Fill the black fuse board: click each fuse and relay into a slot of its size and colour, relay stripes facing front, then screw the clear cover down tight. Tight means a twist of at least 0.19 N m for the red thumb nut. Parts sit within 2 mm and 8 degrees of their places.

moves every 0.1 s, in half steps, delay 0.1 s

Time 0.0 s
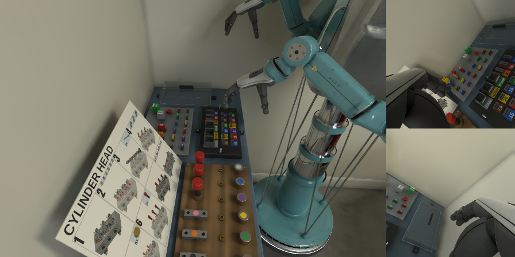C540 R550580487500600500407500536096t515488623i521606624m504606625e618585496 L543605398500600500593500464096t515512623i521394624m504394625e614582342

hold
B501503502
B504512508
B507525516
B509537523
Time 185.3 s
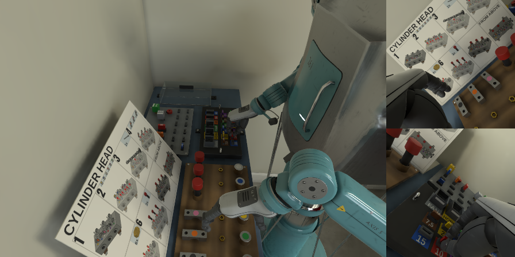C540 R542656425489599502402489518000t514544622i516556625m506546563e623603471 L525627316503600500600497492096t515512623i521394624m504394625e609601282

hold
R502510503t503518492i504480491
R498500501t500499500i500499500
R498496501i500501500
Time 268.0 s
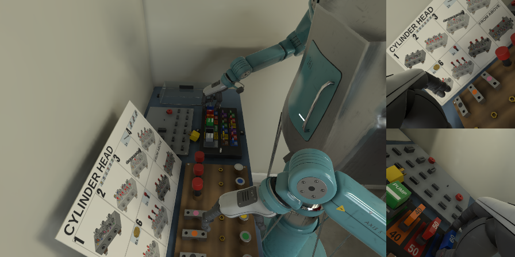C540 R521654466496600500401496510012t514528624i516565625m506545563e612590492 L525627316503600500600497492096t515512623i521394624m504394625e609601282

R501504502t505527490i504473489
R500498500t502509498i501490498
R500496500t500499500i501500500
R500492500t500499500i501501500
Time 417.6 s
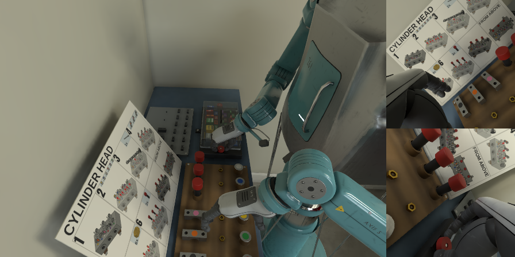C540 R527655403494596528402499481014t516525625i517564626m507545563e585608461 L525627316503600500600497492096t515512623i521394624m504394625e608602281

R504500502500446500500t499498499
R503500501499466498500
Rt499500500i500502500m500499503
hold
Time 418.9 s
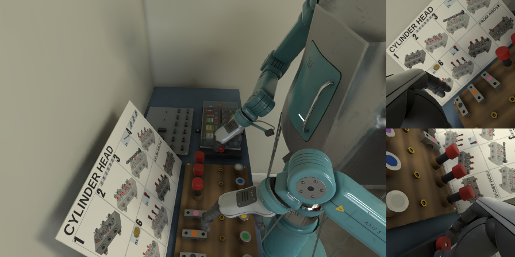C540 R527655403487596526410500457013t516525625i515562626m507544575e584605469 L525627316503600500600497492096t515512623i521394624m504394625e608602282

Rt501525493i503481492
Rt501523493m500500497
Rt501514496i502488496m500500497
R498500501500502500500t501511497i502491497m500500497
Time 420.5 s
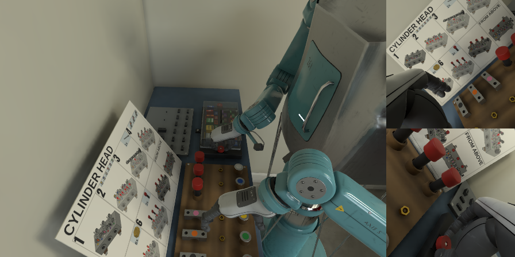C540 R527655404504596529401500513011t516528624i516562625m507545563e587611451 L525627316503600500600497492096t515512623i521394624m504394625e608602282

R498500501500526500500
R498500501500522500500
R498500501501514502500
hold
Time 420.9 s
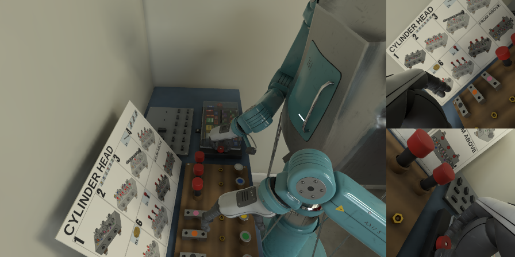C540 R527655404509596527405500531011t516527624i516562625m507545563e587612444 L525627316503600500600497492096t515512623i521394624m504394625e608602282

hold
R498500501496490498500t501508498i500493498
R499498503492480496500t500503499i500498499e498498536
R501498504488470496500t500499500i500501500
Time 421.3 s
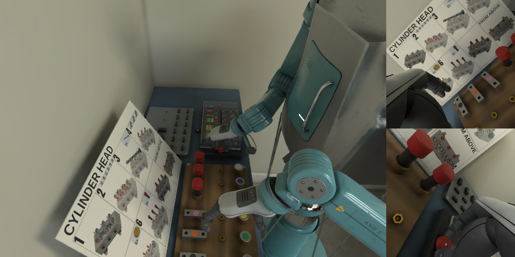C540 R527655404509596526404501527011t516527624i516562625m507545563e587612445 L525627316503600500600497492096t515512623i521394624m504394625e608602282

R501498504485466496500t499499500i501501500
R501498504491478497500t499498500i500502500
R501500502496492498500t499498500i500503500
hold
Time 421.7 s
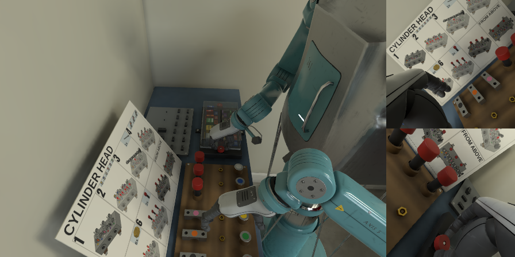C540 R527654404507598520401505509015t516525624i516565625m507545563e587611455 L525627316503600500600497492096t515512623i521394624m504394625e608602281

R499500498i500503500m500499503
Rt499500500m500499506
Ri499502500
Rm499500506
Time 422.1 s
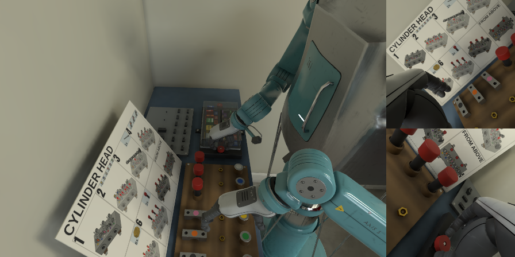C540 R527654404507598520401505509016t515524624i516568625m507544568e587611455 L525627316503600500600497492096t515512623i521394624m504394625e608602281

R498500501m499500506
hold
Rm500500502
Rt500501500m500500501
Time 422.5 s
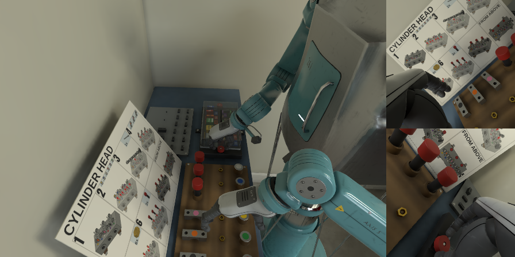C540 R527654404507598520401505509016t515524624i515569625m506543574e587611455 L525627316503600500600497492096t515512623i521394624m504394625e608602281

Rm500500501
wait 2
R493500505
R481500511
R478500510
R486500500
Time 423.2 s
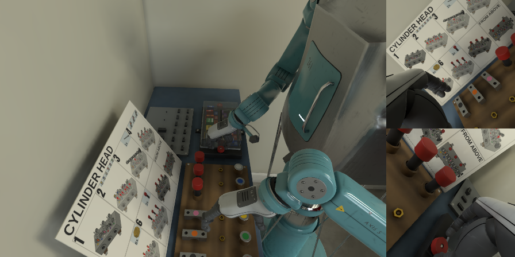C540 R525654405507598520401506509022t515519625i515569625m506543574e586610455 L525627316503600500600497492096t515512623i521394624m504394625e608602281

R490500490t500508499
R489500481t501511498
R484500480t503512498
R475498481t505515498
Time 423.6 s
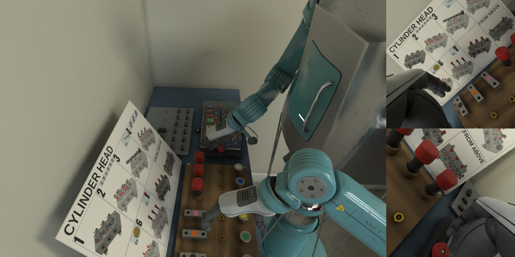C540 R524655403508598521401506509025t511516625i515569625m506543574e585611453 L525627316503600500600497492096t515512623i521394624m504394625e608602281

R470498482t506518498
R472498480t504521497
R506500481t500518497
R563500476t499502500e530506498
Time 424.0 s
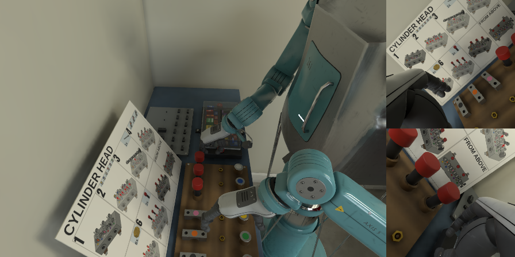C540 R520655399507598520401506509008t518533623i515569625m506543574e582611448 L524627316503600500600497492096t515512623i521394624m504394625e608602281

R579500487t498493501
R545500513t498491502
R511502526
R495500525
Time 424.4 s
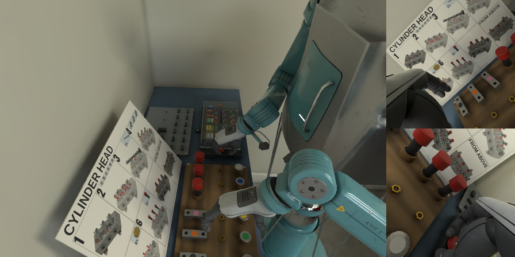C540 R531654399507598520401505509014t516526624i515569625m506543574e589611451 L525627316503600500600497492096t515512623i521394624m504394625e608602282

R493500522
R496502527
R500502529
R505502525
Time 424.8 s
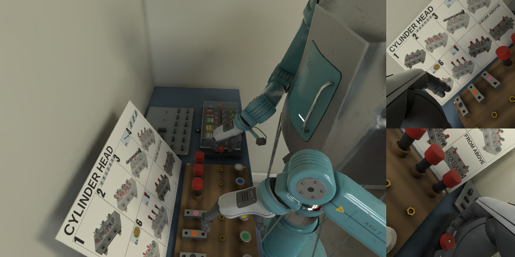C540 R530654404507598520401505509017t516525624i515572626m506544574e589611455 L525627316503600500600497492096t515512623i521394624m504394625e608602281

R493502515i499495500
R464502510i500494500
R454502507t500499500
R473502499i500499500
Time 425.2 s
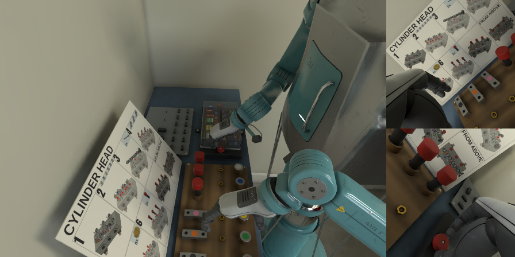C540 R525654405507598520401506508021t515520625i515568626m506543573e586610455 L525627316503600500600497492096t515512623i521394624m504394625e608602281

R489500495t500506499i500501500
Rt501509499m500501501
R493500497t502511499
Rt503512499
Rt504514498
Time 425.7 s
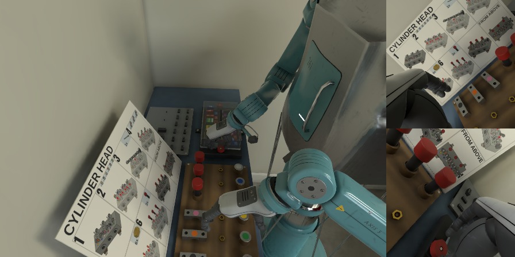C540 R524655405508598520401506509024t512517625i515569626m506544574e586610454 L525627316503600500600497492096t515512623i521394624m504394625e608602282

R496500498501494502500t504515498
R499500496502484503500t505516497
R502500496505472507500t505516497e495492528
R504500495506464508500t505516497
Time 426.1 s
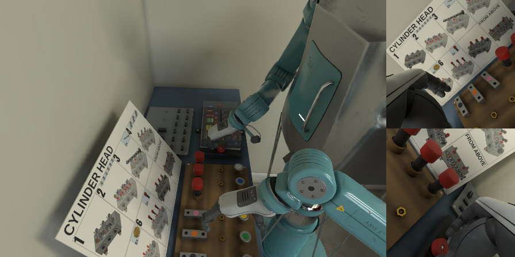C540 R526655405503597523400504498019t514522624i515569626m506544574e586609457 L525627316503600500600497492096t515512623i521394624m504394625e608602282

R505500494507460507500t505515497
R508500494507458507500
R507502495506466505500
R502500496502482503500t503510498
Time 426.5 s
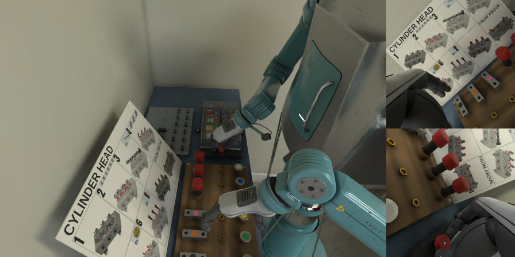C540 R527655404493596527404501473013t516528623i515569626m506544574e586608463 L525627316503600500600497492096t515512623i521394624m504394625e608602282

Rt502508499
R495500496t502506499
Rt502505499
Rt500499500i500493499
Rt499497501i500493500
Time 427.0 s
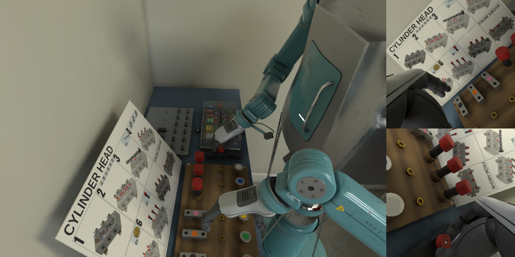C540 R528655404491596527405500468012t516529624i515569626m506544574e586607465 L525627316503600500600497492096t515512623i521394624m504394625e608602282

hold
Rt500503499i500497499
Rt501514496i501490496m500500498
Rt502523493i503483493m500500497
Rt503524492i504480492
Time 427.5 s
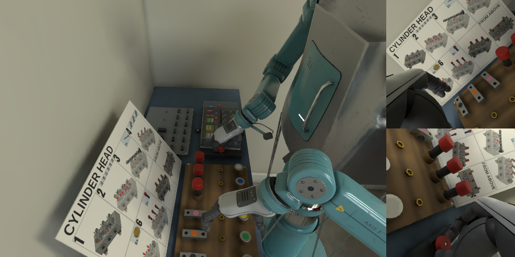C540 R527655404491596527405500468010t515528624i515562625m506544573e586607465 L525627316503600500600497492096t515512623i521394624m504394625e608602282

Rt503521494i503484494m500500497
R499498498500504500500t503518495i502486496m500500497
R499500498500512500500t503520494i502484495m500500497
R497500499500520500500t503522492i502482493m500500497
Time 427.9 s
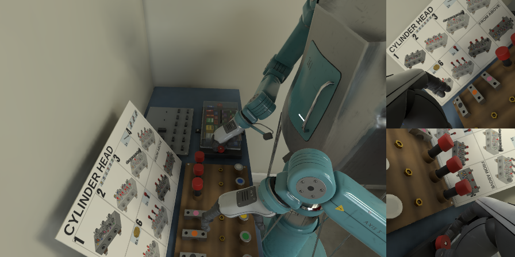C540 R527655404492596528404500472010t515528624i516562625m506544569e586607464 L525627316503600500600497492096t515512623i521394624m504394625e608602282

R497500499500524500500t503524492i503481492m500500497
R497500499500526500500m500500497e498510472
R497500499500528500500i503481493m500500497
R497498499500528500500
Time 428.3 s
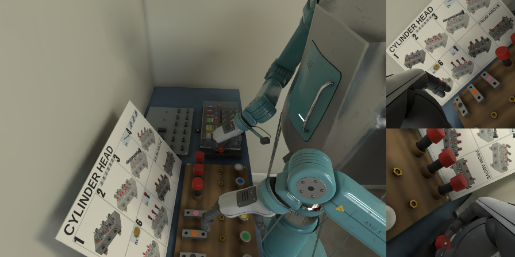C540 R527655404497596529401500490010t515528624i517562625m506544566e586610458 L525627316503600500600497492096t515512623i521394624m504394625e608602281

R497500499500528500500m500500497
R496500498500528500500t503521493i502484494
R497498499500528500500t503523493i503483494m500501498
R497498499501528502500t504524492i503481493
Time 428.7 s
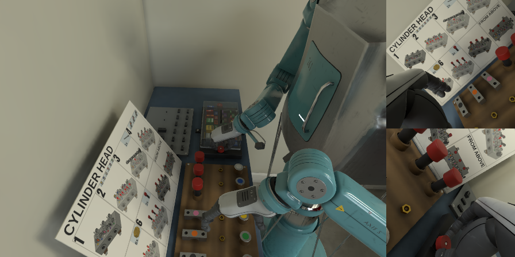C540 R527655404503596529401500510010t515528624i515562625m506545563e587611451 L525627316503600500600497492096t515512623i521394624m504394625e608602281

R497500499501528502500
R496500498500526500500
R496498501500522500500
R497498499500516500500
